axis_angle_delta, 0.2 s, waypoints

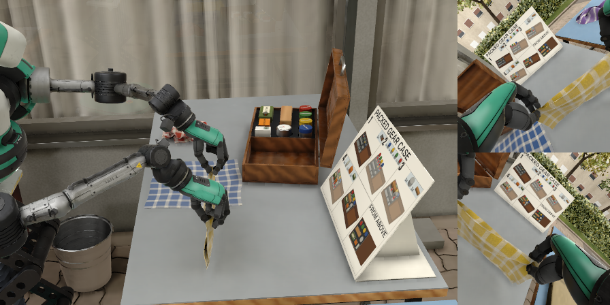R 621 -268 973, 6 1 -100, 99 9 6, 0, tips 16 38 123, 24 51 125, 6 50 125, -10 43 56, -22 42 51. L 626 -44 985, 4 0 -100, -99 11 -4, 0, tips 16 -41 123, 24 -57 125, 6 -56 124, -10 -43 56, -22 -41 51. Base. Camera 621 -1340 1702, 4 89 -46, 100 -6 -3

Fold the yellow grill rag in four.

right position: 0.0 0.0 0.0; thumb: 0.0 1.4 -0.5; index: -0.2 -0.7 -0.3; middle: -0.1 -0.7 -0.3; ring: 0.0 0.0 0.0; little: 0.0 0.0 0.0
left position: 0.0 0.0 0.0; gripper: 0.0; thumb: 0.1 -1.0 -0.3; index: -0.1 0.6 -0.2; middle: 0.0 0.5 -0.2; ring: 0.0 0.0 0.0; little: 0.0 0.0 0.0
base: 0.0 0.0 0.0
